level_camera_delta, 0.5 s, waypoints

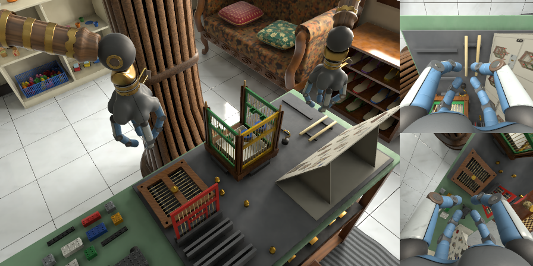R -208 632 581, 0 100 0, 51 0 -86, 37, tips 0 -28 179, 28 0 179, 0 28 179, -28 0 179. L 420 826 894, 0 100 0, 99 0 -16, 37, tips 0 28 179, 28 0 179, 0 -28 179, -27 0 178. Base. Camera 973, -5 73 68, 100 7 0

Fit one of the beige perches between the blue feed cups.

R500500500t500500500i501500500m500500500r500500500 L501613500500500500501t500501500i500500500m500500500r500500500 B500500500
